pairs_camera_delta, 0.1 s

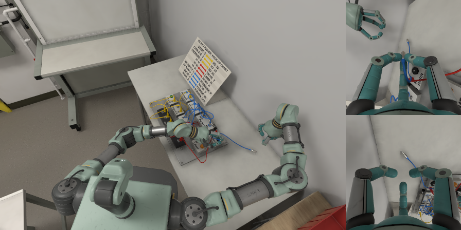R 492 126 995, 0 57 82, -100 -5 3, 29, tips 0 -23 132, 19 11 133, -20 11 132. L 252 134 1000, 92 29 28, -27 96 -11, 7, tips 0 11 145, 10 -6 144, -10 -5 145. Base. Camera 1044, 0 -57 -82

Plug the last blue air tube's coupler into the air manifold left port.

R: position x=+0 y=+0 z=+0 grip=+1 thumb thumb_x=+0 thumb_y=+1 thumb_z=-1 index index_x=+0 index_y=+1 index_z=+0 middle middle_x=+0 middle_y=+1 middle_z=+0 | L: position x=+12 y=+12 z=-9 rotation rx=-0.1 ry=+1.1 rz=+1.7 grip=+13 thumb thumb_x=+0 thumb_y=-23 thumb_z=-15 index index_x=-29 index_y=+15 index_z=-23 middle middle_x=+28 middle_y=+18 middle_z=-24 | base forward=+1 left=-1 turn_left=+1.4
